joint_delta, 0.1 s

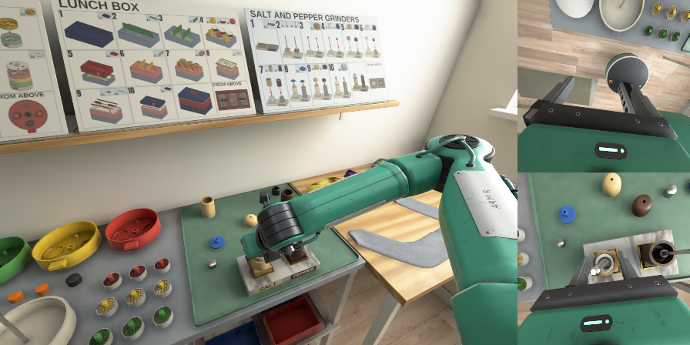R joints 103 49 -111 135 -122 76 92, 503 -182 96, 50 0 -87, 0 -100 0, 52. L joints 139 80 -98 128 124 -116 55, 335 383 336, 0 0 -100, 0 -100 0, 110. Torso joints 601. Base. Head -22 30. Camera 138 -33 567, 80 -32 -50, -37 -93 0

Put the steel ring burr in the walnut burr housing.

R506500505501509503497500 B500500500 E500500
